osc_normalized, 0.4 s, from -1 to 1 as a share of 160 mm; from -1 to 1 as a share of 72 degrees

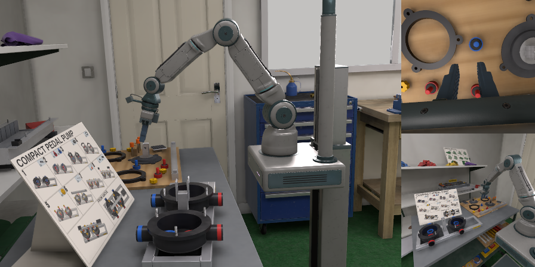R 613 -58 1009, 28 -1 -96, -4 -100 0, 25. Base. Camera 452 1627 1399, -5 -97 -22, -100 6 -4

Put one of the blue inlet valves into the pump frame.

[0.123, -0.090, -0.387, 0.000, 0.000, 0.000, 0.54, 0.000, 0.000, 0.000]
